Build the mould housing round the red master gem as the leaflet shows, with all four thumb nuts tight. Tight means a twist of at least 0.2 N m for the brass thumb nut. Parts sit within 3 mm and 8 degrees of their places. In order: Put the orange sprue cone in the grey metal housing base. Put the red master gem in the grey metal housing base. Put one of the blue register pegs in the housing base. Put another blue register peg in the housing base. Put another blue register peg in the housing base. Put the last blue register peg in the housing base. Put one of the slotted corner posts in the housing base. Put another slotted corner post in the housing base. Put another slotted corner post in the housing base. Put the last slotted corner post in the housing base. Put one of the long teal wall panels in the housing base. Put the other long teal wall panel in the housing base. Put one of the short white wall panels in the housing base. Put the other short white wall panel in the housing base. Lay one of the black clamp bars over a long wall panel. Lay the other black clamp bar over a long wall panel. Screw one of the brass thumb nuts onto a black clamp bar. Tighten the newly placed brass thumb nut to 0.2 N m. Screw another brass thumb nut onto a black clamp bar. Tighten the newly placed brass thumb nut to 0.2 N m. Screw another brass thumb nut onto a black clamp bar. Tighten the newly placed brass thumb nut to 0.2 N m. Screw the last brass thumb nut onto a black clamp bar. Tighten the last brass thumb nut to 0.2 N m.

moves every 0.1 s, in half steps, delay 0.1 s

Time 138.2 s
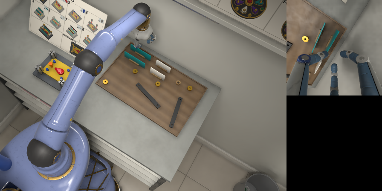C565 R522772448509599514555483582037t500474646i523514647m477514646e470700372

R500550500498500502500
R500538500
R500522500
hold
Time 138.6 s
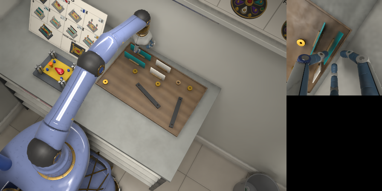C565 R522784448508599513555485582037t500474646i523514647m477514646e472705374

hold
hold
R498506500t500504500i495497499m504498500
R498510500498500502500i495497499
R498512502t500504500i495497500m504498500
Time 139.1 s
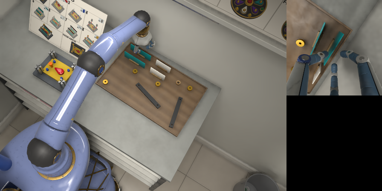C565 R522785448508599513555485582035t500475646i522513647m478513646e472706374

R498512502t500504500i496498500m504497500
R498514500t500501500i499499500m501499500
R498518500t500505498i494496497m507496497
R500524500t500500501i499499500m501499500
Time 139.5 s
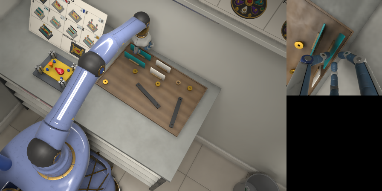C565 R522788448507599512555486582024t500480646i517510646m482510646e472708375

R500526500t500504499i494496498m506496498
R500518500t500499501i502501501m499501501
Rt500503499i497499499m503498499
Rt500499501i503502502m498501502
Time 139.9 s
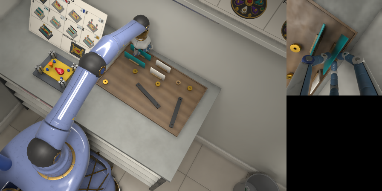C565 R522793448507599512555486582016t500482646i513507645m486508645e472710376

Rm498501501
Rt500501501i500500501m500500501
Rt500504500i496498500m504498500
Rt500505500m504498500
Rt500505500i496497500m504498500
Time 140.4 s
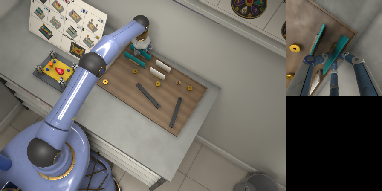C565 R522793448507599512555486582014t500484647i513508647m487508646e472710376

Rt500505500i496497500m504498500
Rt500505500i496497500m504498500
Rt500500499i495497500m504497500
Rt500499499i495497499m505497499
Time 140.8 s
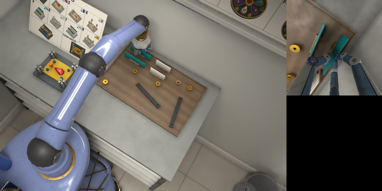C565 R522793448507599512555486582007t500488647i510506647m490506647e472710376

Ri494496499m505496499
Rt500505498i495497497m504497497
R500496500t500512495i488493492m511493492
R500480500t500517492i482489486m518490487
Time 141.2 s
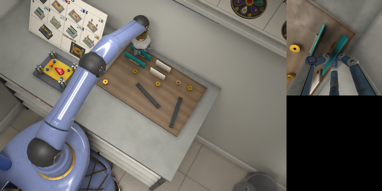C565 R522793448507599512555486582003t500487647i506504647m493504647e472710376

R500464498t500517491i481488485m519489486
R500452498
R500448500
R500446500502500498500
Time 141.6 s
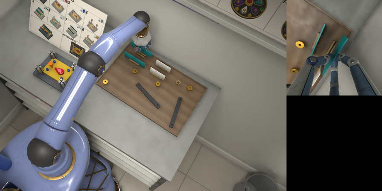C565 R522786448508599512555486582000t500489646i505504646m494504646e472707375

R498446498
R498444500502500498500
R500446500504500499500
R500448500504500499500
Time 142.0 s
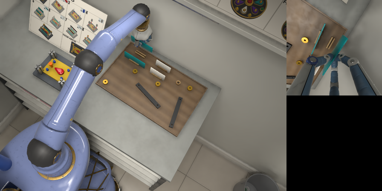C565 R521772448509599514555483582000t500489646i505504646m494504646e470701373

R500446498502500498500
R500446500503500496500e487480494
R498446500505500497500e485476492
R496448497505500497500
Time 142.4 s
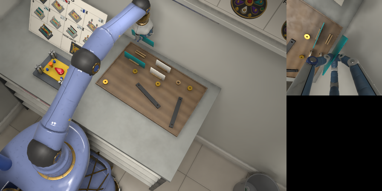C565 R522760448511598517555480581000t500489646i505504646m494504646e469696371

R498446498504500499500
R486450496
R473456494
R457468492493500503500
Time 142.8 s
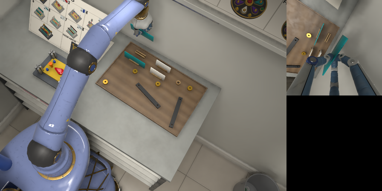C565 R519750447512597519555477581000t500489646i505504646m494504646e466691368

R441482489487498508500
R421490486485498508500
R404492482487500508500
R394490478489500506500
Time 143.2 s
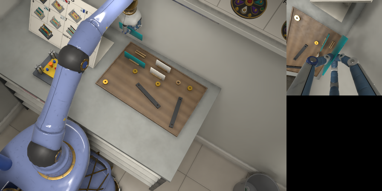C565 R504746445507599511555486583000t500489646i505504646m494504646e460686367

R394490476
R392490476495498503500
R392488476493498503500
R394490478493498503500
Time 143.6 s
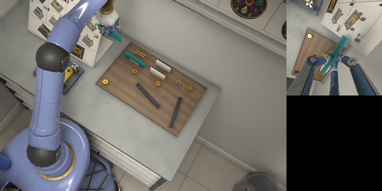C565 R480743440505600507554491583000t500489646i505504646m494504646e448675361

R394490478493498505500
R392490476
R392490476495498503500
R394490478493498503500
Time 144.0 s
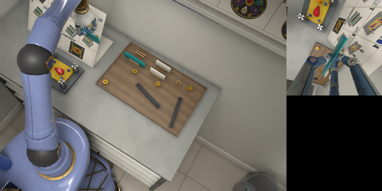C565 R460742436503600504554495584000t500489646i505504646m494504646e438669355

R398490479495500503500
R408492480495500503500
R420494482
R437508487
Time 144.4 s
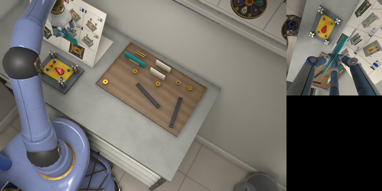C565 R437740431501600501553498585000t500489646i505504646m494504646e431666351

R453524489498500502500
R473538494
R488548498
R496550499
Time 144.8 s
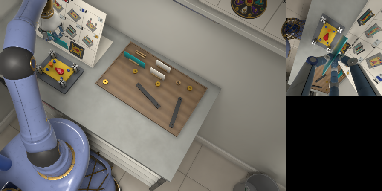C565 R426746429501600500553500585000t500489646i505504646m494504646e427666350

R500552498
R500552500
R500552500
R500552500
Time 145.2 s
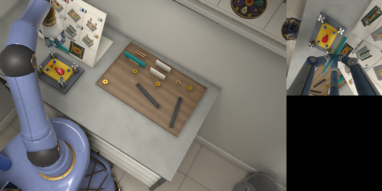C565 R426756429500600499553500585000t500489646i505504646m494504646e427667353

R502550500
R502546500
R500538498
R500520498
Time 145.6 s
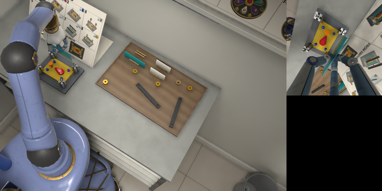C565 R426769429500600499553500585000t500489646i505504646m494504646e426670356

hold
R500500500
hold
R500502500
R502510500502500502500e496502499
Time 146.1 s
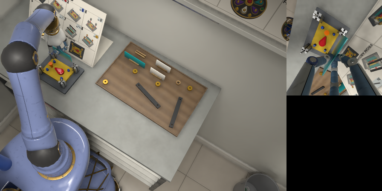C565 R426771429500600500553500585000t500489646i505504646m494504646e426671357

R504520499503500505500
R502526498
R502528500
R500526500
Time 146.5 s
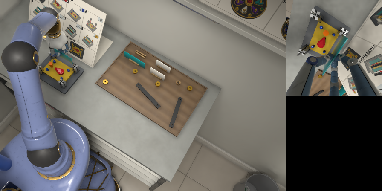C565 R426775429498600501553500585000t500489646i505504646m494504646e426672358

R498520500
R498514500
R500514500
R500522500
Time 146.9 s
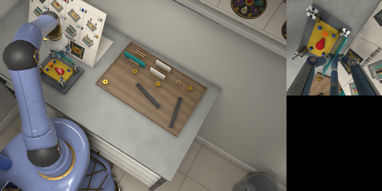C565 R426780429499600501553500585000t500489646i505504646m494504646e426673360

R500528500
R500532498
R500532498
R500532500
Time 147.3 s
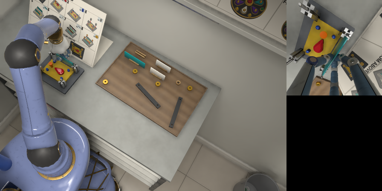C565 R426786429498600501553500585000t500489646i505504646m494504646e426675362

R500528500
R500514500
R500504498
hold
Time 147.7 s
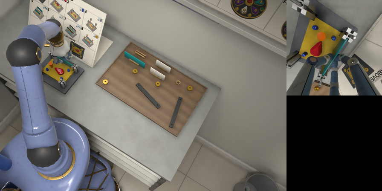C565 R426791429498600501553500585000t500489646i505504646m494504646e426678365

hold
Rt500512494i486491490m514492491
Rt500504498i495497497m505497497
Rt500499500i501500500m499500500
Rt500499500i501500500m499500500
Rt500498500i501500500m499501500
R500498500t500498499i502501499m498501499
R500484500t500495500i506503500m494503500
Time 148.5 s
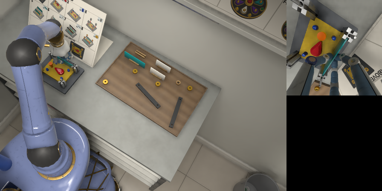C565 R426791429498600501553500585005t500486647i507505647m492505646e426678365

R500466500t500495500i509504500m494503500
R500450500t500498500i507503500m495502501
R502442500m497501501
R500440500t500501500
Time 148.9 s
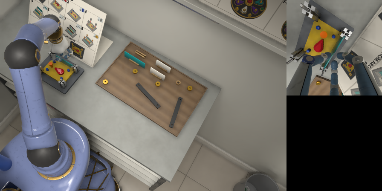C565 R426783429498600501553500585017t500482646i515508646m487508646e426675362

R500442500498500498500
R500450500
R500464500496500497500
R500482500
